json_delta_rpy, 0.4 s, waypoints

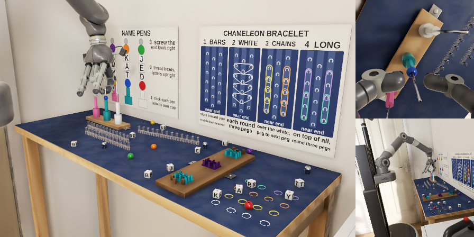R 637 198 116, -6 -19 -98, -92 -37 13, 22, tips 0 -24 157, 30 125 157, 0 21 160, -30 122 159. Base. Camera -156 -706 336, 78 57 -26, 59 -81 0

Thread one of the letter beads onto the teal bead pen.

{"arm": {"position": {"x": -18.0, "y": -104.0, "z": 80.7}, "rotation": {"roll": 0.0, "pitch": 0.1, "yaw": 1.0}, "thumb": {"thumb_x": 0.0, "thumb_y": -0.2, "thumb_z": 0.0}, "index": {"index_x": 0.0, "index_y": 0.1, "index_z": 0.3}, "middle": {"middle_x": 0.0, "middle_y": 0.5, "middle_z": 0.0}, "ring": {"ring_x": 0.0, "ring_y": 2.3, "ring_z": -2.2}}}
